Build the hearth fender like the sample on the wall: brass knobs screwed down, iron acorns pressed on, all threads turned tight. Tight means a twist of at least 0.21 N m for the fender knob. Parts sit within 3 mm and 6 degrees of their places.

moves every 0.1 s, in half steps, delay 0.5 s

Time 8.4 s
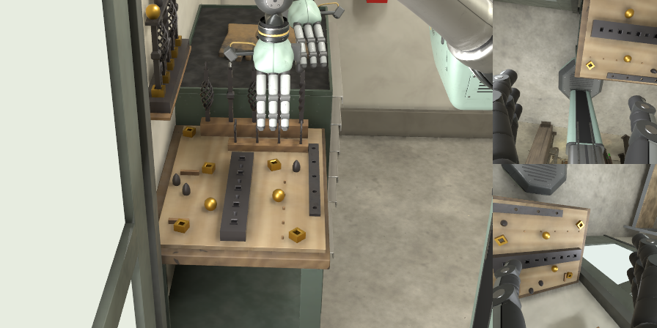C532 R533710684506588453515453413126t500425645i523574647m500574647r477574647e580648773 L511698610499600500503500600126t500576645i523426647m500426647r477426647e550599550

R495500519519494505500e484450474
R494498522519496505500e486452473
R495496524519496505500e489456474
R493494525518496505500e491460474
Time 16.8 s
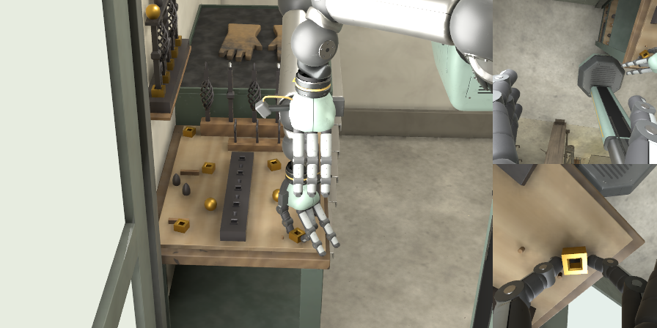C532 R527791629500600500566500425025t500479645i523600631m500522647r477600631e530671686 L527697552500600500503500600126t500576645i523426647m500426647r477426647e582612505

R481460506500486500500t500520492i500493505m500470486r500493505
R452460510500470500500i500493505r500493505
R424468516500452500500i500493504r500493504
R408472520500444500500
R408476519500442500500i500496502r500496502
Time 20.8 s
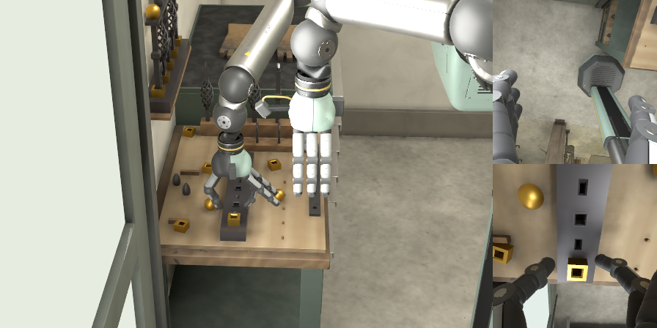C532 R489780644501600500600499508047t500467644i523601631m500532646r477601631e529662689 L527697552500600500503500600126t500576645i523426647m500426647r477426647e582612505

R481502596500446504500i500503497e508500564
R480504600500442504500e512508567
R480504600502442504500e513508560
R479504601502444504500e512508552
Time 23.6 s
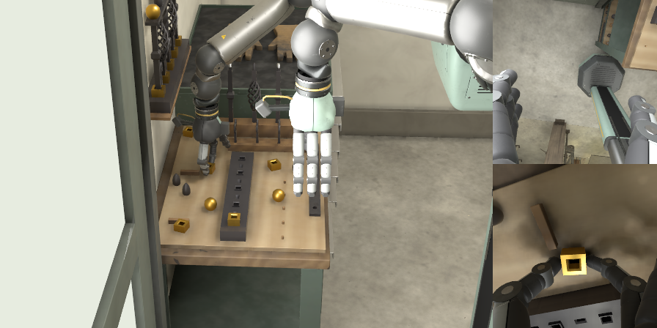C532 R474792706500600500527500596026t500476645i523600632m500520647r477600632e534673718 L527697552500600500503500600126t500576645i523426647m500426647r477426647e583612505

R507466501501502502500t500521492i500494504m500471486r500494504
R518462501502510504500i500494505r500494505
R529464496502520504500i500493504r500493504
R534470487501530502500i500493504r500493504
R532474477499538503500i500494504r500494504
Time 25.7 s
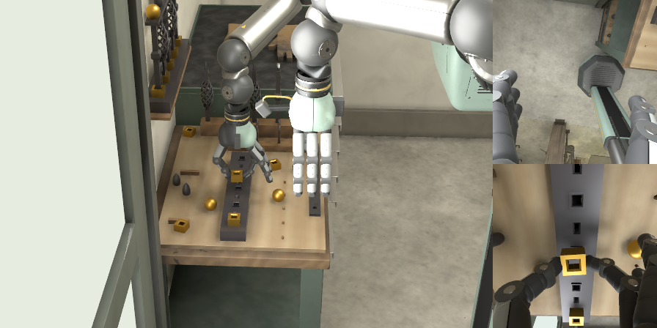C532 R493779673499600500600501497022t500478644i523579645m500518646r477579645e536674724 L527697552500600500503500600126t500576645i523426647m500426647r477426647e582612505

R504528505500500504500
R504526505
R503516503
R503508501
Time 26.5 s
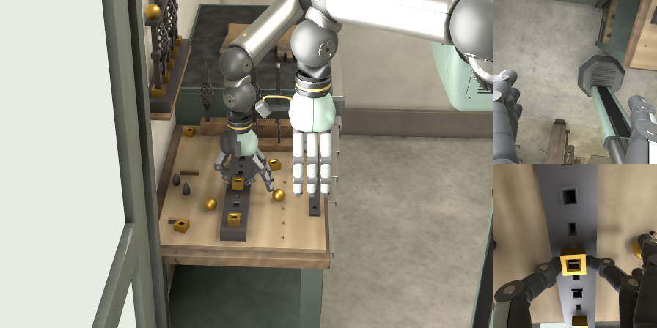C532 R494784673498600500600502493022t500478644i523579645m500518646r477579645e537677723 L527697552500600500503500600126t500576645i523426647m500426647r477426647e582612505

R503498501t500505499i500499500m500492498
Rt500499500i500501500m500500501r500501500
Ri500501500m500501500r500501500
hold
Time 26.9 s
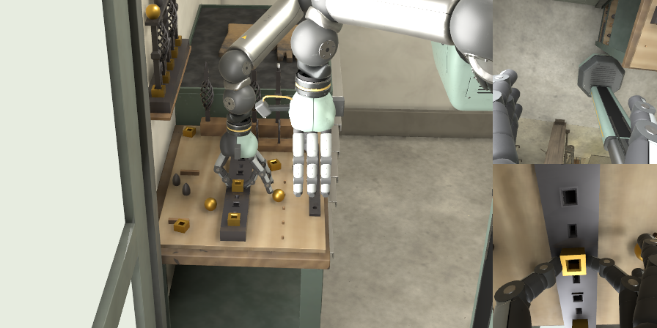C532 R494785673498600500600502493023t500477644i523578645m500518646r477578645e537678723 L527697552500600500503500600126t500576645i523426647m500426647r477426647e582612505

R503496501t500499500m500500499
R499478498501508502500t500497500m500502500
R494460492502520504500t500493500i500508496m500509500r500508496
R482460479502540505500t500489500i500513492m500514500r500513492
R475470467503558507500t500492500i500516489m500510500r500517489
R468476462502568510500t500496500i500515489m500505500r500515489
R467478460501570513500i500511492r500511492
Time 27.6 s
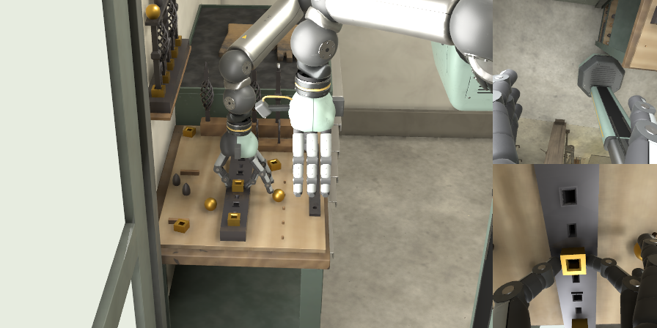C532 R494784673498600500600502493027t500476644i523579645m500520646r477579645e537678723 L527697552500600500503500600126t500576645i523426647m500426647r477426647e582612505

R468478462499570513500r500506495e486496447
R467478464497570514500i500503497r500503497e485484445
R465476465498570516500e488488442
R467476464496568517500e490494443
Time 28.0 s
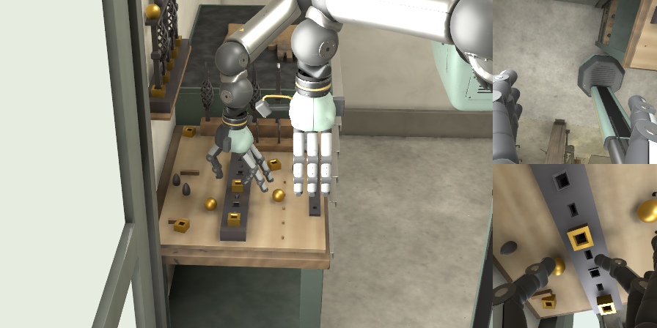C532 R489777668494600504591507460047t500467645i523593637m500532647r477594636e535676719 L527697552500600500503500600126t500576645i523426647m500426647r477426647e582612505

R468478462495568518500r500501499e494502441
R466478462493568518500
R466480462490568517500i500501500
R466478462491568519500
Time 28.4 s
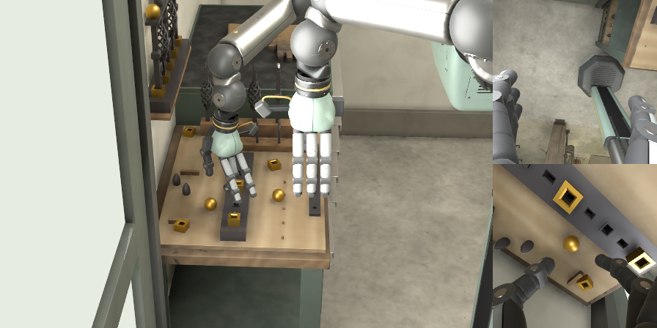C532 R481773659487599509558515420048t500467645i523601630m500532647r477601630e532675709 L527697552500600500503500600126t500576645i523426647m500426647r477426647e582612505

R467478464489568520500
R469478463488566523500
R470478467487558521500
R476482471490548517500
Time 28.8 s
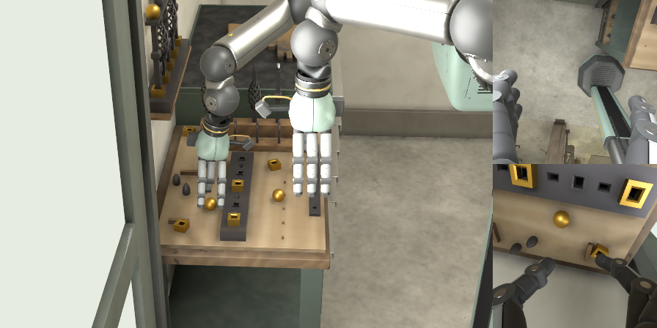C532 R472768651479597514509516402048t500467645i523602629m500532647r477602629e531675697 L527697552500600500503500600126t500576645i523426647m500426647r477426647e582612505

R487488486494530511500
R498496496
hold
hold
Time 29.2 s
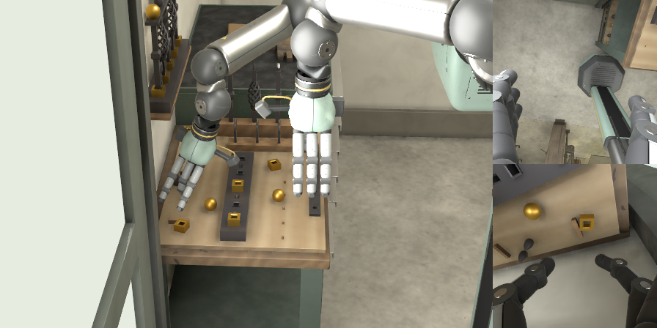C532 R464763642472594519454504411048t500467645i523603629m500532647r477602629e532675680 L527697552500600500503500600126t500576645i523426647m500426647r477426647e582612505

hold
hold
R503502501 L503502501
R503514501e502512490 L503514501e498510505
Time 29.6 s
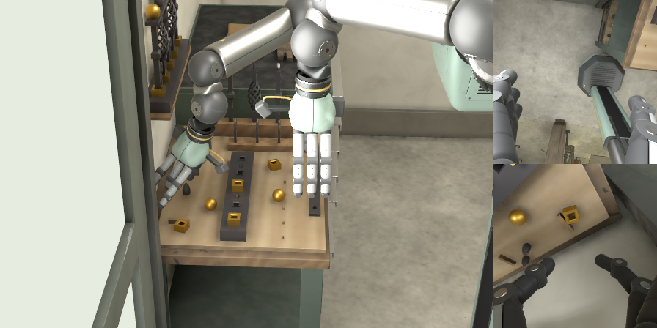C532 R462762640470593520443500418048t500467645i523603629m500532647r477602629e532675676 L527697552500600500503500600126t500576645i523426647m500426647r477426647e582612505

R503530503e501530493 L503532503e498528505
R504542505e501544493 L503544503e496542502
R502550504e504548489 L501550502e494546501
R503548503e502546490 L501546502e494546501
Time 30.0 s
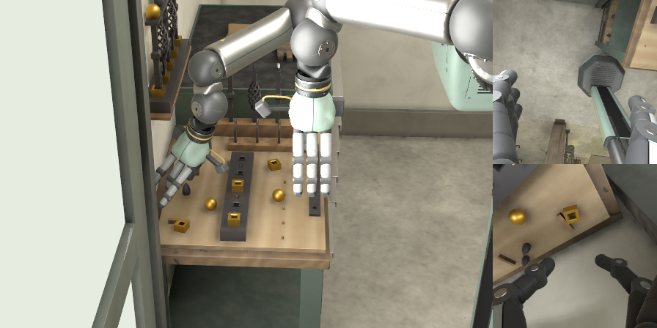C532 R462763640470593520443499418048t500467645i523603629m500532647r477602629e532675676 L527698552500600500503500600126t500576645i523426647m500426647r477426647e582612505

R503542503i500501499e501544493 L503542503e496544502
R503538503i500499500e501544493 L503540503e496542502
R503534503i500501499e501540493 L503534503e499538503
R503522503i500500499e500530496 L503522503e500530504
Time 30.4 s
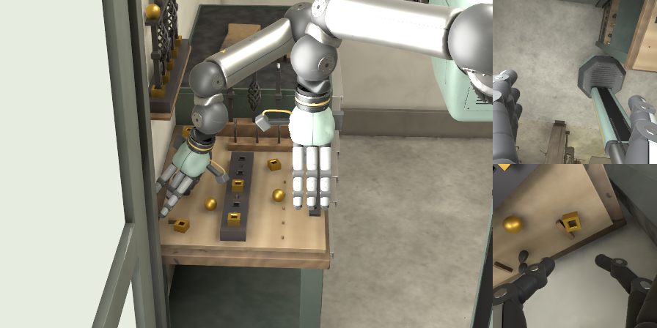C532 R462772640470593520443499418048t500467645i523603629m500532647r477602629e533683675 L527707552500600500503500600126t500576645i523426647m500426647r477426647e582620505

R503506503i500501500
hold
Ri500499501
Ri500500501
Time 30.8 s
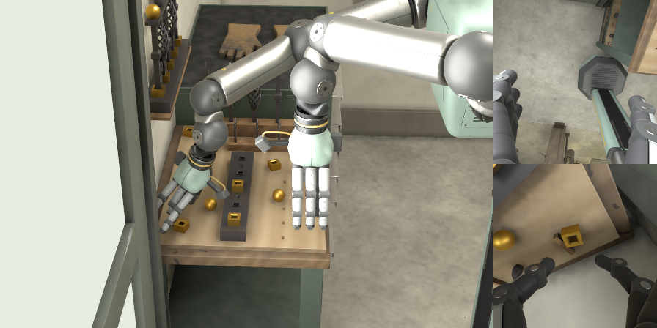C532 R462780640470593520443499418048t500467645i523602629m500532647r477602629e533691675 L527715552500600500503500600126t500576645i523426647m500426647r477426647e582628505

hold
R503502503500498500500t500502500m500497500
R500506504500490500500
R497512508500484500500t500508499i500499501m500488498r500498502
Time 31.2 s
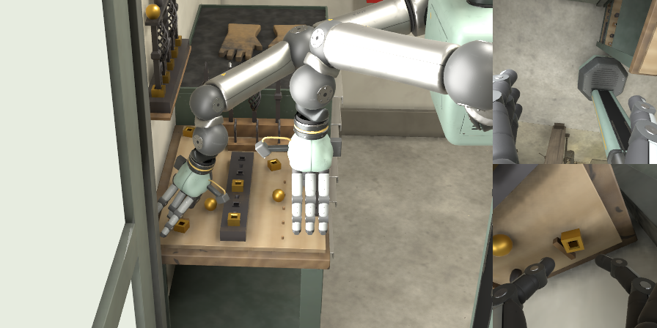C532 R461782640470593520443499418048t500467645i523603629m500532647r477602629e532694676 L527717552500600500503500600126t500576645i523426647m500426647r477426647e583631506

R495520509500480500500t500501500i500501499m500498500r500501500
R494524507500480500500t500503500m500495499r500500501
R496522506500482500500t500500501m500503501r500501499
R498520505500488500500i500502498
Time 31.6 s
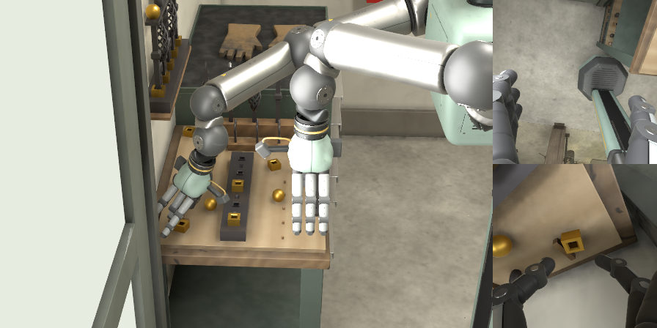C532 R461783640470593520444500417046t500467645i523602630m500531647r477602629e532694676 L527717552500600500503500600126t500576645i523426647m500426647r477426647e583631506

R502514504r500501499
R502506499498498501500r500502498
R503502492
R503500488r500503497
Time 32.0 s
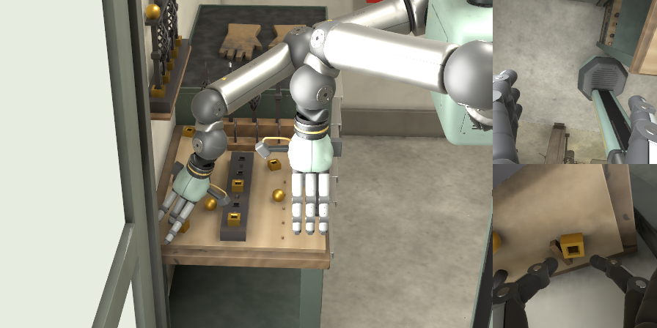C532 R459788641467593515458500409037t500471645i523601631m500525646r477602630e532697680 L527717552500600500503500600126t500576645i523426647m500426647r477426647e583631506

R503498481
R503498477
R503500472t500504499r500503497
R505500472t500506498r500505495
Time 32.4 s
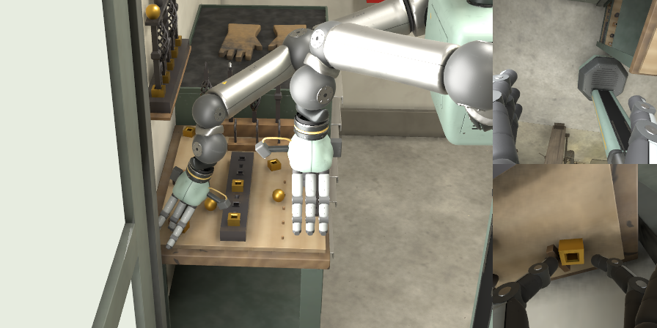C532 R459790640467593514461500408039t500470645i523601631m500527647r477600632e533698680 L527717552500600500503500600126t500576645i523426647m500426647r477426647e583631506

Rt500510498r500508493
Rt500513498r500510491
Rt500515497r500514487
Rt500516497
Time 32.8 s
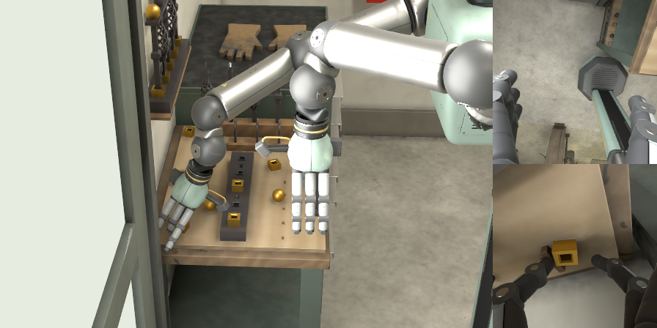C532 R458790639467593515460500408045t500464646i523601631m500527647r477597634e533698676 L527717552500600500504500600126t500576645i523426647m500426647r477426647e583631506

Rt500518497r500512489
Rt500518497r500514486
Rt500520496r500512488
Rt500520496r500515485
R509498476t500506499i500502498m500497500r500508492
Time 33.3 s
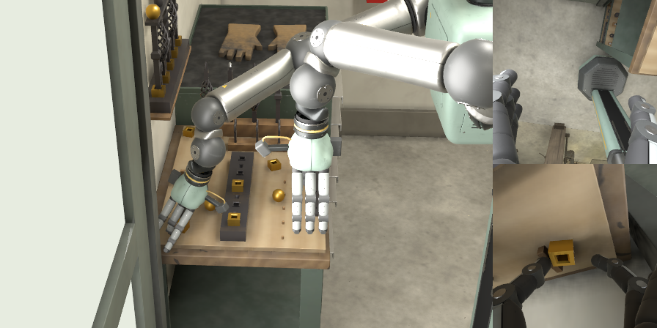C532 R458790638467593515460501408048t500462646i523601631m500527647r477595636e534698674 L527717552500600500504500600126t500576645i523426647m500426647r477426647e583632506

R511498486t500502499m500495500r500506494
R516498497t500501499m500495500r500506495
R518498507t500501499m500495500
R517498514m500495500
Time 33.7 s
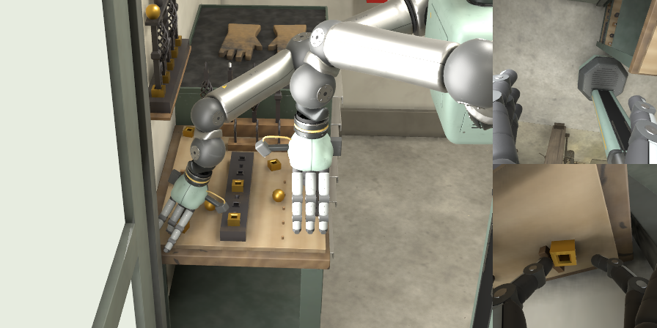C532 R458790639467593516459502409046t500464646i523601631m500527647r477597634e534698673 L527717552500600500503500600126t500576645i523426647m500426647r477426647e583632506

R513500514m500495500
R507500512t500499500m500495500
Rm500495500
Rt500501500m500498499
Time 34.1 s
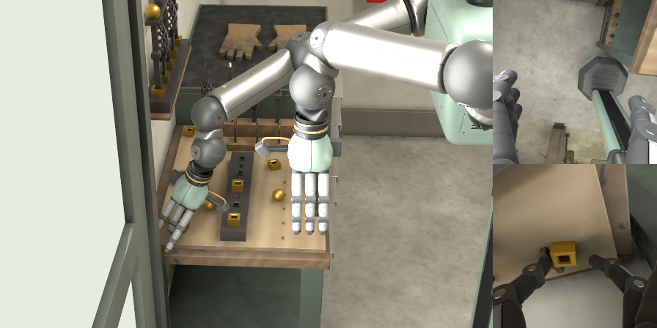C532 R459790638467593515460501408043t500463645i523600631m500524647r477596635e533698676 L527717552500600500503500600126t500576645i523426647m500426647r477426647e583632505

Rt500505499i500501499m500493497r500499500
Rt500509499i500498501m500488495r500497503
Rt500511498i500495504m500484494r500494505
Ri500494505r500493505
